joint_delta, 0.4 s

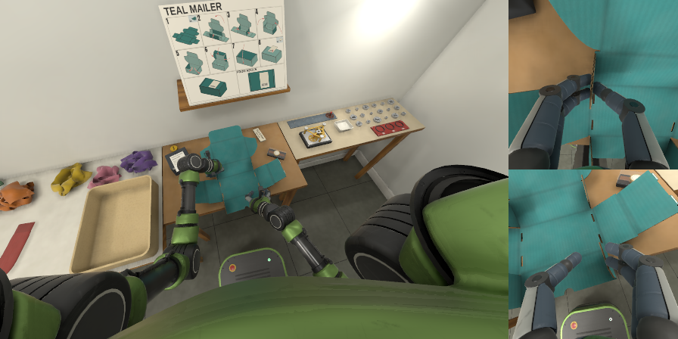R joints -25 -31 122 27 -35 87, 423 -92 82, 75 -7 -65, -10 -100 0, 34, tips 0 -26 145, 12 25 146, -12 25 147. L joints -7 8 97 36 -81 97, 579 103 72, 29 3 -96, 8 -100 0, 0, tips 0 5 145, 12 -9 146, -12 -8 146. Torso joints 661. Base. Camera 99 -13 851, 51 -10 -86, -19 -98 0

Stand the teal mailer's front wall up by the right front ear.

R524508493558477430501t500500500i500499500m500500500 L500403555528650327500t500472483i500522488m500523488 B500500500
